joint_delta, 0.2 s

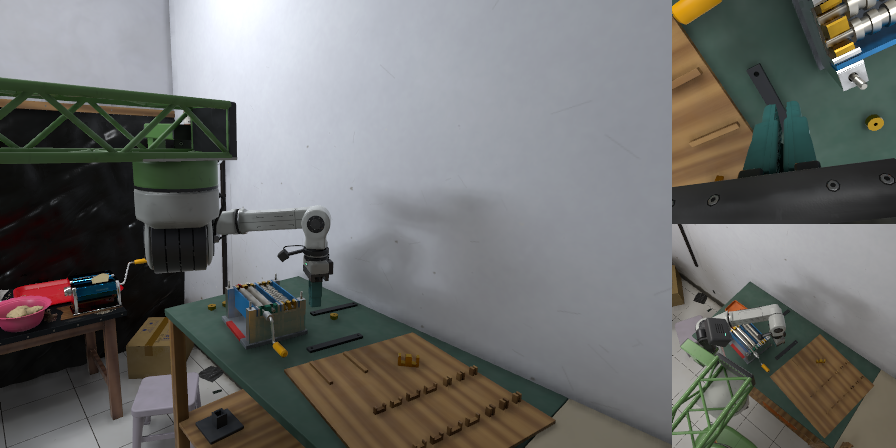R joints -63 82 87 112 -84 -95 -19, 728 48 127, 0 -1 -100, 49 87 0, 8. Torso joints 353. Base. Camera -2 -701 569, 72 67 -21, 69 -73 4

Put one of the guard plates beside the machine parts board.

R443499457526481457670501 B500500500
